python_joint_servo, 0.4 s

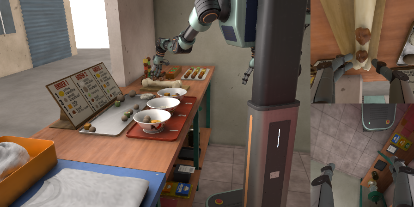R joints -2 -4 117 -4 -114 -92, 389 -223 917, 0 0 -100, 0 100 0, 126, tips 0 -75 146, 12 74 147, -12 74 147. L joints 50 6 41 -11 -77 -43, 702 362 945, 22 26 -94, -76 65 0, 44, tips 0 31 146, 12 -30 147, -12 -30 146. Torso joints 821. Base. Camera -1089 731 1380, 92 -19 -33, -22 -97 -5
right.servo_j([-0.042, -0.069, 2.039, -0.076, -1.995, -1.605])
right.gripper.move(0.126)
right.move_thumb(0.000, -0.075, 0.146)
right.move_index(0.012, 0.074, 0.147)
right.move_middle(-0.012, 0.074, 0.147)
left.servo_j([0.872, 0.108, 0.721, -0.185, -1.351, -0.759])
left.gripper.move(0.044)
left.move_thumb(0.000, 0.031, 0.146)
left.move_index(0.012, -0.030, 0.147)
left.move_middle(-0.012, -0.030, 0.146)
torso.move(0.821)
base.move(0.000, 0.000, 0.000)

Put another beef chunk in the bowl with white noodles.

right.servo_j([-0.042, -0.071, 2.039, -0.078, -1.995, -1.606])
left.servo_j([0.882, 0.105, 0.649, -0.191, -1.289, -0.744])
left.gripper.move(0.027)
left.move_thumb(0.000, 0.022, 0.145)
left.move_index(0.012, -0.022, 0.146)
left.move_middle(-0.012, -0.022, 0.147)
